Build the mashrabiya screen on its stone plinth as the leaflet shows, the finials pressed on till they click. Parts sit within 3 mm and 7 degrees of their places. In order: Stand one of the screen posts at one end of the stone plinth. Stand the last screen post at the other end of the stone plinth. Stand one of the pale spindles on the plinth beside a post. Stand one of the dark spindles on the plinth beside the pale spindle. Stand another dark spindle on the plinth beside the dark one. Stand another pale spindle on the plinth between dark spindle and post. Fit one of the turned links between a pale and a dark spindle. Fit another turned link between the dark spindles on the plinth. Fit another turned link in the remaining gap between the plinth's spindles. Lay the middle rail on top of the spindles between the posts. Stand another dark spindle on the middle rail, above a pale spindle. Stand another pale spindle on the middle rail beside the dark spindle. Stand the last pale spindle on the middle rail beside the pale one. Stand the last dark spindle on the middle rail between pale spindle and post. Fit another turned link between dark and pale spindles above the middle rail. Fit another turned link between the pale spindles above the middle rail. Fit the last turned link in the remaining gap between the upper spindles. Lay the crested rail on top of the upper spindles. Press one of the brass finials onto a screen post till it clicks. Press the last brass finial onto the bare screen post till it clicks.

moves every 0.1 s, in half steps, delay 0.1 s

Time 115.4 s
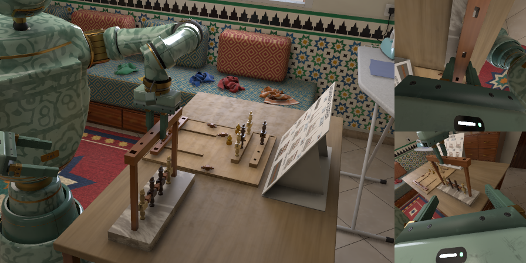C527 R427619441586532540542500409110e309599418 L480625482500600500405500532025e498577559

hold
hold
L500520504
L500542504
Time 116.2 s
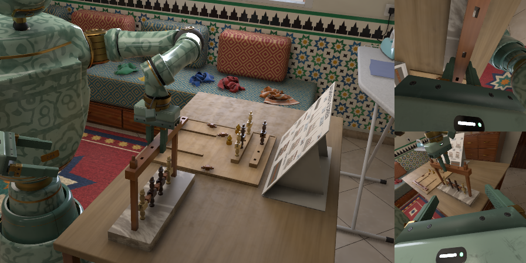C527 R427619441586532540542500409110e309599418 L481637482500600500405500532025e500583559

L501562506
L500550504
L500536504
L500528504
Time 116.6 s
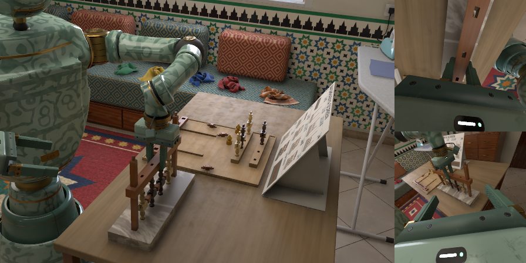C527 R427619441586532540542500409110e309599418 L481649482500600500405500532025e500590559

L501524506
L501522506
L500514504
hold
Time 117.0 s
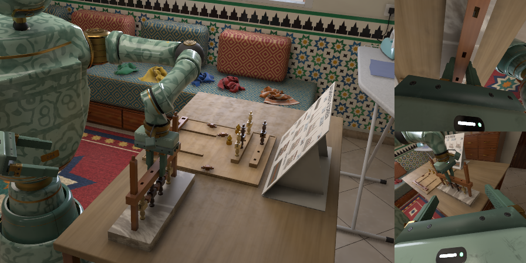C527 R427619441586532539542500409110e309599418 L481655482500600500405500532025e500593558

hold
hold
L500502504498500500515
hold
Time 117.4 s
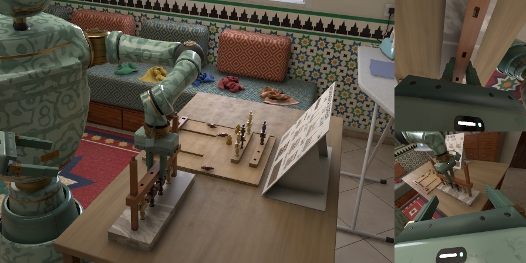C527 R427619441586532540542500409110e309599418 L481655482500600500405500532031e500593558

hold
hold
L501490506
L501470506
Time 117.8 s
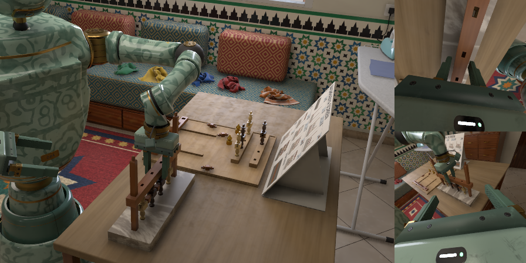C527 R427619441586532540542500409110e309599418 L481655482500600500405500532040e500594558

L511454513498498500500
L531448525496494502500
L553448543494490503500
L570452555490488503500
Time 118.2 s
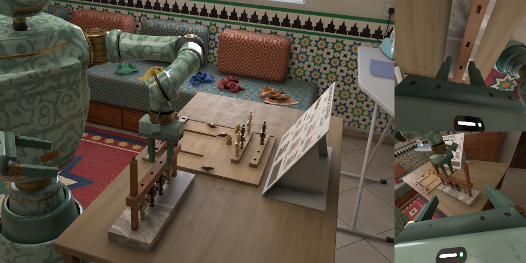C527 R427619441586532540542500409110e309599418 L485645485499600498404500529040e501589562

L577458562488486503500
L578464568488484503500
L578472572486482504500
L577480576486480502500
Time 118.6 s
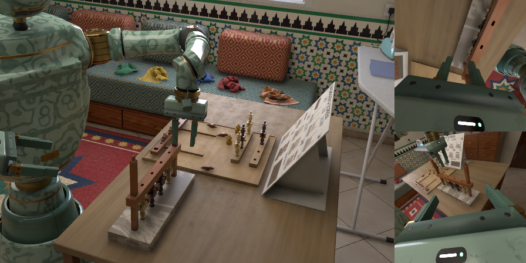C527 R427619441586532540542500409110e309599418 L500636498498599489402500519040e502587580

L575486580484478502500
L572490585484478502500
L570496587484478500500
L566500589484478500500
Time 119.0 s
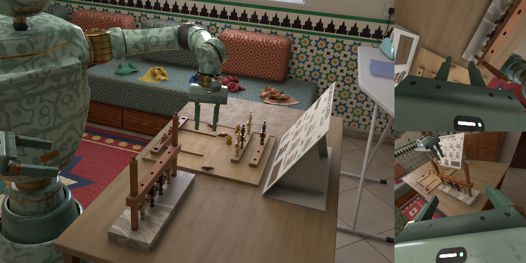C527 R427619441586532540542500409110e309599418 L516633514499597477400500503040e499589600

L564504590484476500500
L562506592484476500500
L559510594484478498500
L555514597485480496500
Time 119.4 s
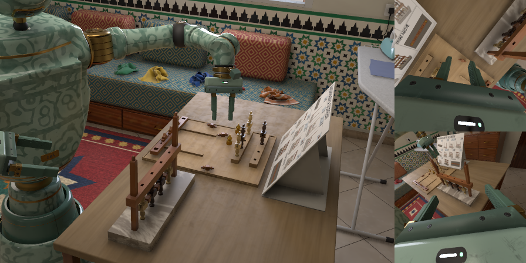C527 R427619441586532540542500409110e309599418 L529633532504594465401499487040e491593617

L553520597486480498500
L551524597484480498500
L547532596483480496500
L542540594485480496500
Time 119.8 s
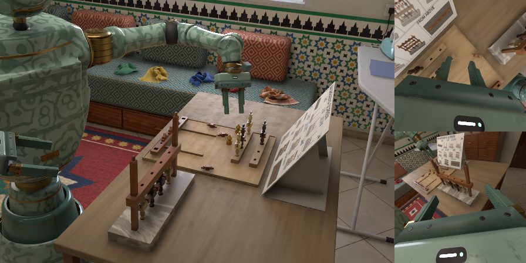C527 R427619441586532540542500409110e309599418 L540637552512589456404499472040e482594630

L538552586485482496500
L532564575487482495500
L522568556489486495500e489508511
L512560535492490497500e496508504
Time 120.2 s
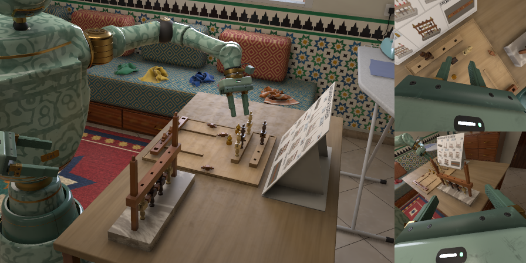C527 R427619441586532540542500409110e309599418 L547648568522584450409499459040e474595637

L506542519496494498500e502504500
L503522510498496500500e506500497
hold
L502504502500500500500
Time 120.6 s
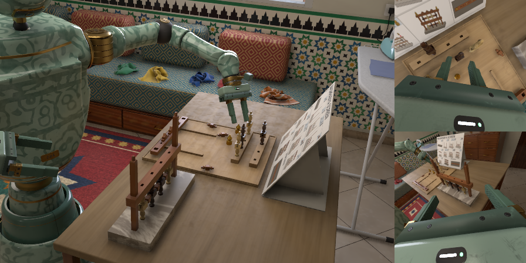C527 R427619441586532539542500409110e309599418 L548655571525582448411499455040e472596639

hold
hold
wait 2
L502506502
hold
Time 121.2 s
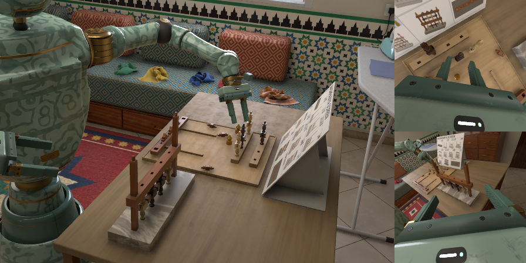C527 R427619441586532540542500409110e309599418 L548655571525582449411500455040e472596639

hold
L502506504
hold
L502508502500502500494
L507522493
L514538482498500502500
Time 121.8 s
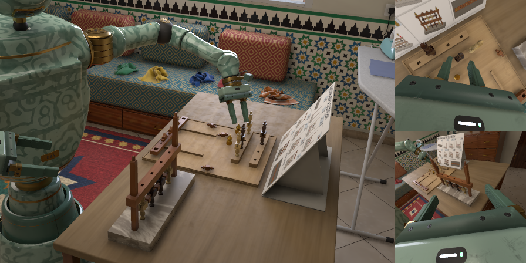C527 R427619441586532540542500409110e309599418 L548655571525582449410500455038e473596638

L516544478
L512540483
L507524491
hold
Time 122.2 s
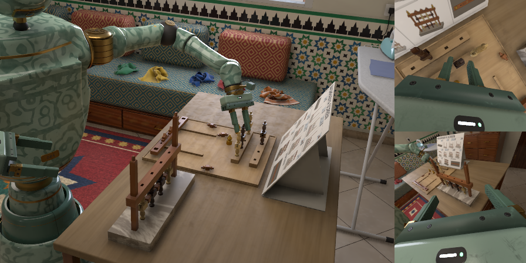C527 R427619441586532539542500409110e309599418 L550662566525582448410499456034e477597634

hold
L503506506500502500500
hold
L502506504
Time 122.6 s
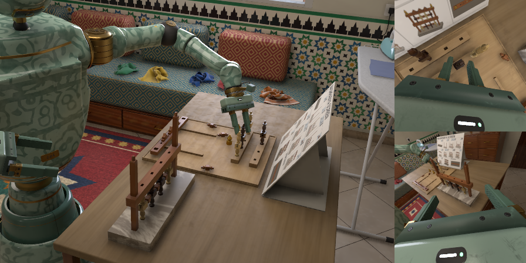C527 R427619441586532539542500409110e309599418 L551663566525582448410500456034e478597634

L502506504498500500466
hold
hold
hold
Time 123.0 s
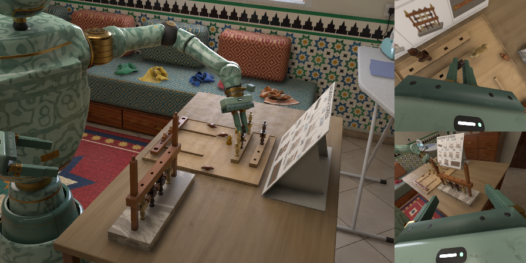C527 R427619441586532539542500409110e309599418 L551663566526581448410500456013e478597634

L502502504
L504482502
L508460497
L516444482502500502500
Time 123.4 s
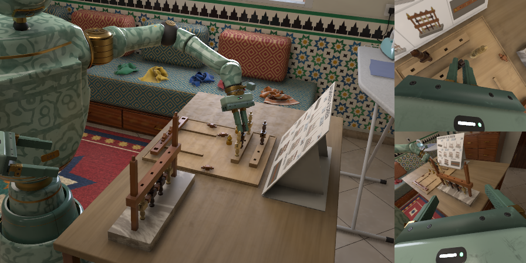C527 R427619441586532540542500409110e309599418 L551661566526581448410500456013e477597634

L526436465
L536432446502502502500
L535432434502502502500
L518436424
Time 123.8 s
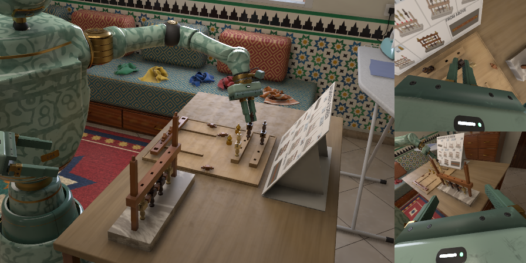C527 R427619441586532539542500409110e309599418 L555647559525582449410500456013e481596631

L495440416
L473448414
L456458414500502500500
L445466416e531480454
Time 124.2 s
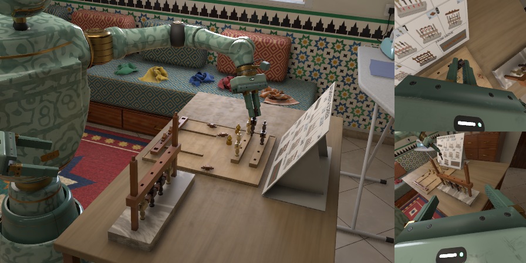C527 R427619441586532540542500409110e309599418 L553633539524583450410500456013e488594623

L437472416498502500500e531478450
L433476419
L429480421498502500500
L427482423
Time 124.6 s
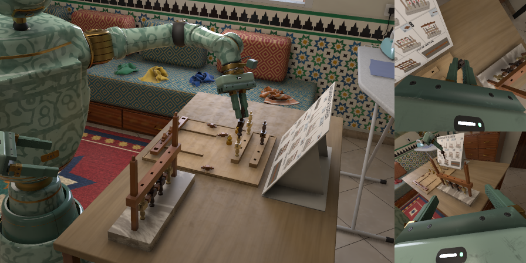C527 R427619441586532540542500409110e309599418 L540627521524583449410500457013e491592618

L423484424
L422488426
L422490426
L420492428e535470398
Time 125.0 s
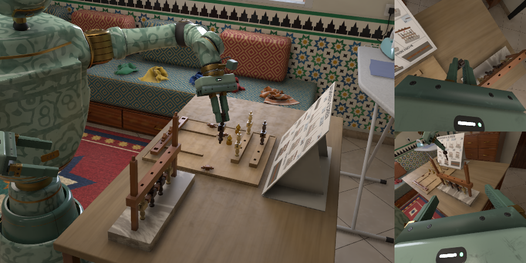C527 R427619441586532539542500409110e309599418 L526623507524583449410500457013e495590611

L418494428e532468390
L420496430e528466384
L420498428498500500500
L420502428
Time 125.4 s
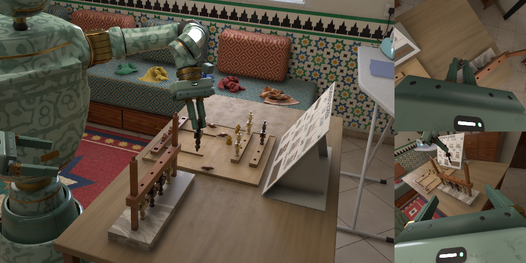C527 R427619441586532539542500409110e309599418 L509622491524583449410500457013e499586598

L420506428498498500500
L420512430
L420518430
L422524434498500500500
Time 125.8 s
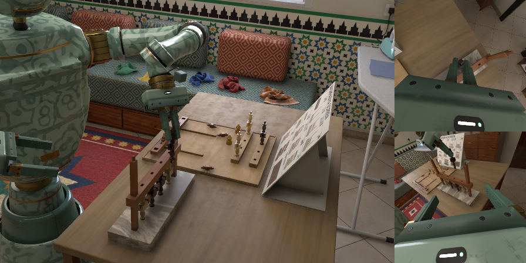C527 R427619441586532539542500409110e309599418 L490623473525582449410500456013e501583579

L427526440498498500500
L443524454
L459518470
L479512488e478492430
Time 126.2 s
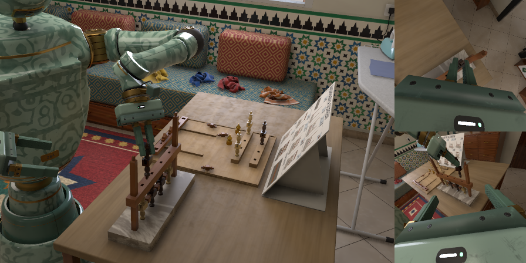C527 R427619441586532539542500409110e309599418 L476628461526582449411500455013e500582560

hold
hold
hold
hold
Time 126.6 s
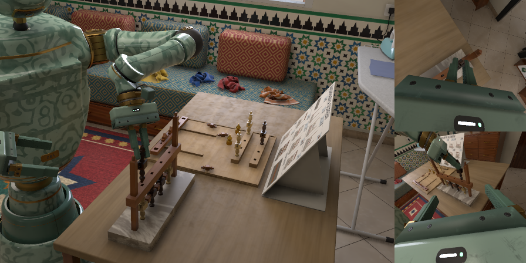C527 R427619441586532540542500409110e309599418 L474629460526582449411500455013e499582557

L502500504
L503498506
hold
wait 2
L500508504500508500500
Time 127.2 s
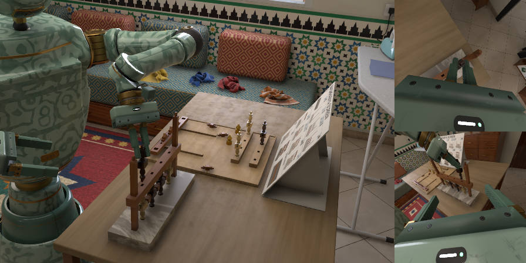C527 R427619441586532540542500409110e309599418 L474628460526582449411500455013e499582557

L499514506498514498500
L499520506
L499522506500504500500
L500522504
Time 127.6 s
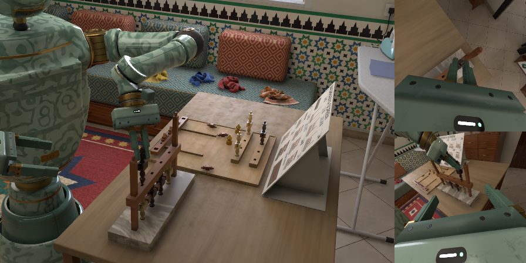C527 R427619441586532540542500409110e309599418 L474630460523581447408501461013e499584559

L500522504
hold
hold
hold
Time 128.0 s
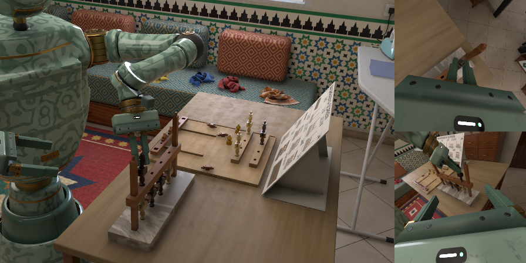C527 R427619441586532540542500409110e309599418 L474634460523582447408501461013e500586558

L502504504500500500521
hold
hold
hold
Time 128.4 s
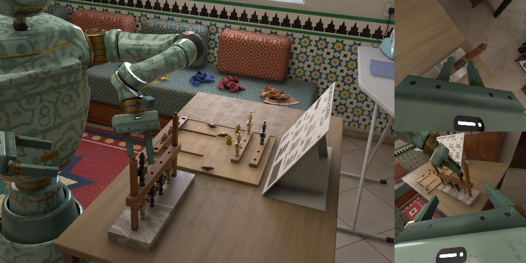C527 R427619441586532540542500409110e309599418 L474634460523582447408501461034e500586558

L497492510
L494474521
L498460538
L510454555
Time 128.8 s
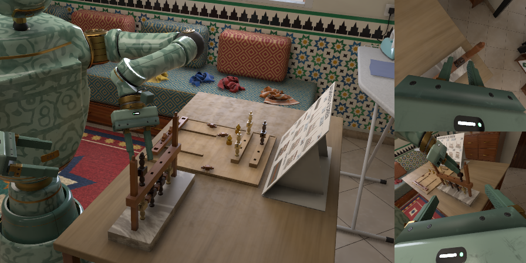C527 R427619441586532540542500409110e309599418 L473631462523582447408501461034e500585559

L530460571
L551468583
L566478589502498502500
L574486590
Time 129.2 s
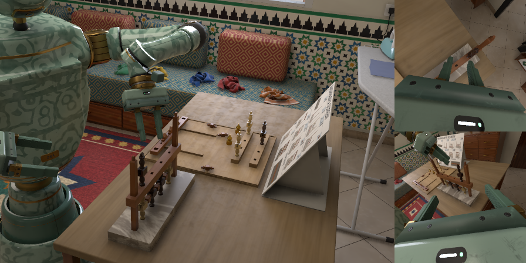C527 R427619441586532540542500409110e309599418 L480623477523582447408500461034e501582574

L578494590500498500500
L578500590
L576504590e486504560
L574508592500498500500
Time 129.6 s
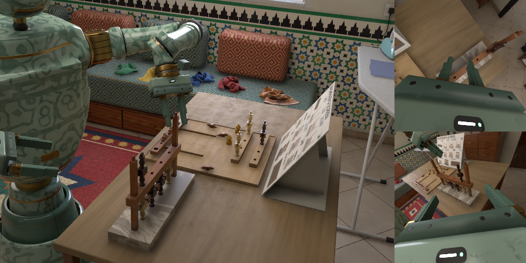C527 R427619441586532540542500409110e309599418 L495621494523582447408500460034e499585598

L572514593
L570520593
L568524593502498500500
L565526594
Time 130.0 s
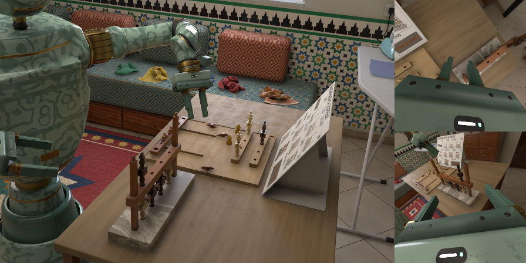C527 R427619441586532540542500409110e309599418 L510624513523581447409500460034e491590618

L563530594502498502500
L563536594
L562540592
L562542590500498500500
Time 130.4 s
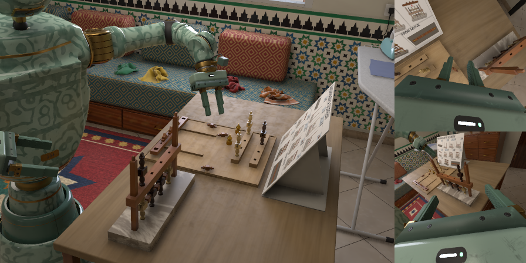C527 R427619441586532540542500409110e309599418 L521629529523582448409499458034e481594631

L560548588
L557556584e498508502
L555566577502498500500e506508495
Re492510505 L551576565e513508489
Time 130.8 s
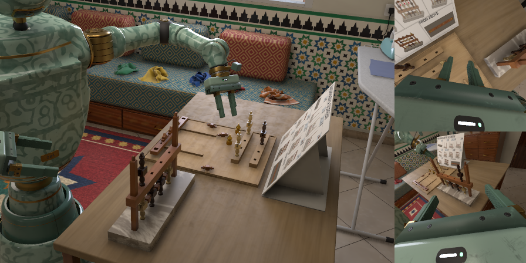C527 R427619441586532540542500409110e309599418 L535640549524582448410499457034e474596637

L541572546500498500500
L529560529
R505502510 L516544516
hold
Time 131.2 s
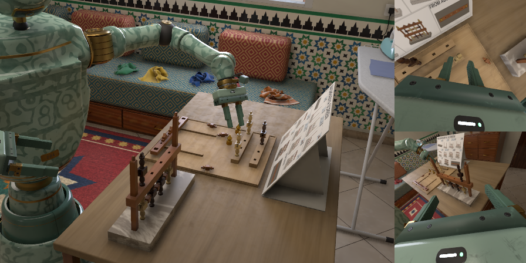C527 R427619441586532539542500409110e309599418 L543653557525582448410500456034e475597637

L503508506
hold
hold
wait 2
L500504500
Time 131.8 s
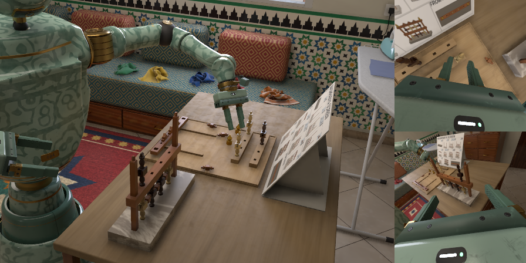C527 R427619441586532540542500409110e309599418 L543654557525582448410500456034e475598636

hold
L502506502
L502504504498500502500
hold
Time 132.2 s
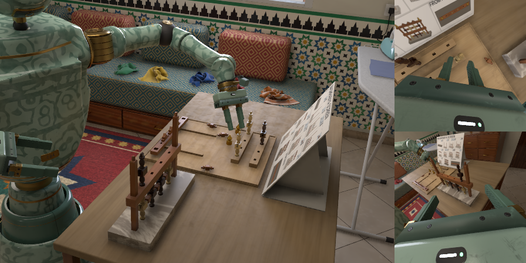C527 R427619441586532540542500409110e309599418 L543654557525582448410500456034e475597636

L502506502
L506516497
L509526491
L510532485
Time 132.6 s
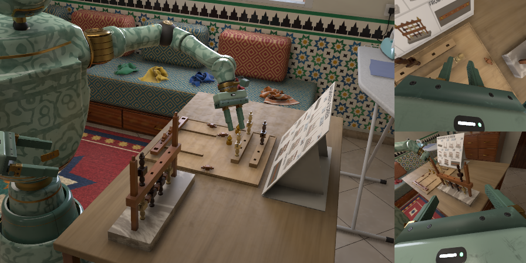C527 R427619441586532539542500409110e309599418 L544655556525582448410499456034e476597636

L510534485
L509530487
L509524491
L506516495
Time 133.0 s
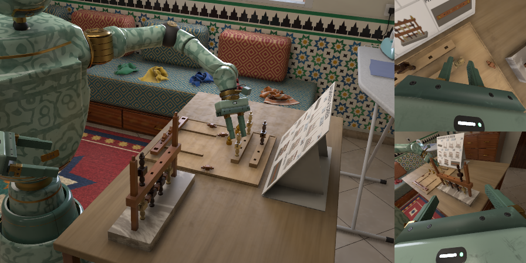C527 R427619441586532539542500409110e309599418 L545660553525582448410499456034e480597632

hold
hold
hold
L502504504500502502466
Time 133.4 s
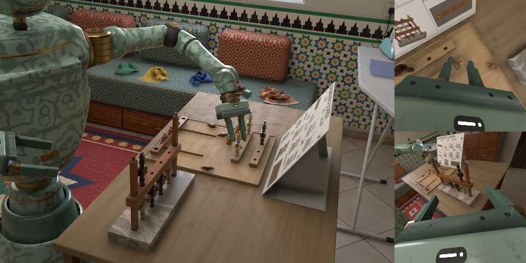C527 R427619441586532539542500409110e309599418 L546663552525582448410499456034e481597631

hold
hold
L502504504498500500500
L502492504
